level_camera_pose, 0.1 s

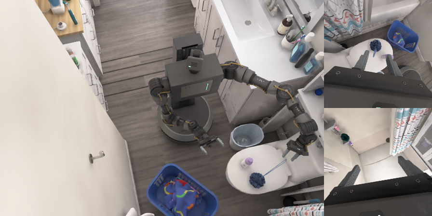R 275 1593 382, 33 -65 -69, 90 0 43, 110. L 760 1671 338, -31 83 -46, -91 -12 39, 50. Camera 2559, -3 92 38, 100 4 0
R569898345533435431590500543110 L690918334469583454409488539050

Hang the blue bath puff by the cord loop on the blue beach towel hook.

L690922333468584456410488542043
